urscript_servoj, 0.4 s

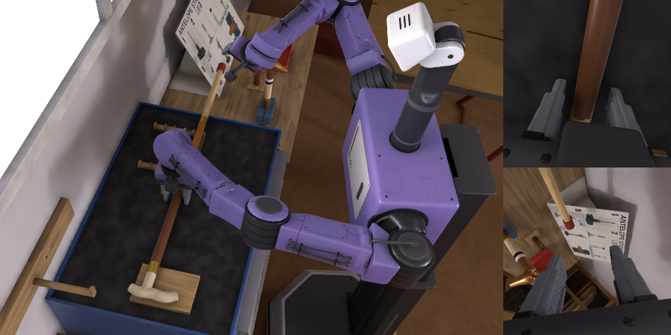R joints 143 75 53 134 8 143 -77, 431 -397 236, 35 -64 -68, 80 -18 58, 50. L joints 95 -7 68 50 80 93 -74, 572 -57 26, 1 3 -100, 98 -18 0, 47. Torso joints 834. Base. Camera 428 750 1237, -4 -60 -80, -100 -1 6
servoj([2.4930, 1.3068, 0.9215, 2.3359, 0.1361, 2.5002, -1.3472]) # right
rq_move(118) # right
servoj([1.6583, -0.1198, 1.1919, 0.8725, 1.3884, 1.6178, -1.2883]) # left
rq_move(126) # left
set_torso([0.834])
set_base([0.000, 0.000, 0.0000])

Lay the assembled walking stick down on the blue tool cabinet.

servoj([1.7474, -0.0835, 1.2125, 0.9318, 1.4063, 1.6846, -1.3054]) # left
set_base([0.000, 0.000, 0.0003])
